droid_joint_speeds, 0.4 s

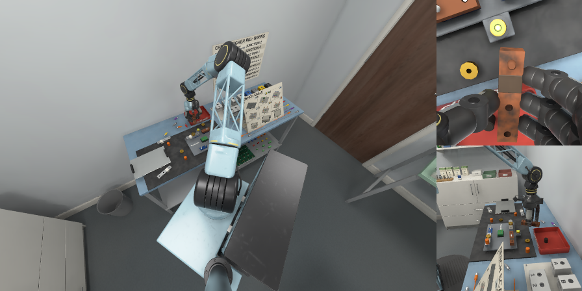R joints 71 62 41 89 -50 50 -51, 583 -523 115, -1 1 -100, 77 64 0, 19, tips 0 -22 175, 30 20 178, 0 20 178, -30 20 178. Torso joints 627. Base. Camera -24 141 968, 28 -50 -82, -87 -49 0

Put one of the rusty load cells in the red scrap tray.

[-0.17, 0.40, 0.16, -0.87, -0.04, 0.42, -1.05, 0.97, 0.000, 0.000, 0.000, 0.000, 0.000, 0.000, 0.000, 0.000, 0.000, 0.000, 0.000, 0.000, -0.003, 0.000, 0.000, 0.000]
